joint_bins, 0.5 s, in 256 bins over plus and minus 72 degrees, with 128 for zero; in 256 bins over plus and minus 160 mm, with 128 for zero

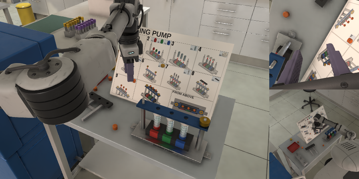R joints 79 97 -85 97 97 -96 68, 689 -266 176, -2 -1 -100, 75 66 -2, 45. Torso joints 690. Base. Camera 167 -597 579, 68 41 -61, 50 -86 -1

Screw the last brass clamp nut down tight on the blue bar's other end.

113 126 127 131 127 129 110 105 127 128 128 128
